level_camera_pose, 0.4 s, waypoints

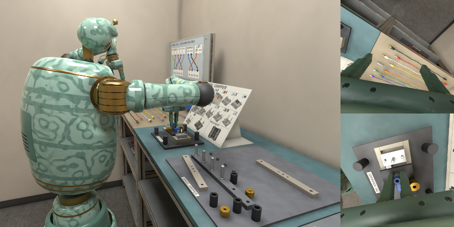R 19 317 1063, 0 100 0, 94 0 34, 14. L -305 115 1269, 16 98 13, -65 0 76, 110. Base. Camera 388, 0 24 97, 100 0 0
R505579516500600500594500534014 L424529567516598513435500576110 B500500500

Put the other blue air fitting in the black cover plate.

R505581516500600500594500534000
